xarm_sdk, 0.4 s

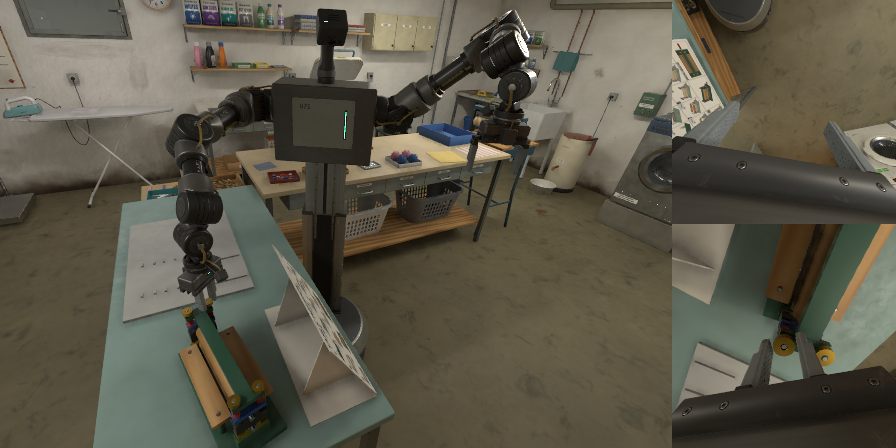R 654 -260 1009, 0 1 -100, 96 -29 -1, 31. L 428 485 1356, 0 0 -100, 0 100 0, 110. Base. Camera 1287 96 1668, -85 -2 -52, -6 100 5
right.set_servo_cartesian([654.0, -259.5, 1009.0, -179.7, -0.2, 73.2])
right.set_gripper_position(241)
left.set_servo_cartesian([427.6, 485.3, 1355.9, -180.0, 0.0, -180.0])
left.set_gripper_position(850)
base.move(0.0, 0.0, 0.0)

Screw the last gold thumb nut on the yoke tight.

right.set_servo_cartesian([653.8, -259.6, 1009.5, -179.6, -0.2, 94.3])
right.set_gripper_position(79)
left.set_servo_cartesian([427.6, 485.2, 1355.7, -180.0, 0.0, -180.0])
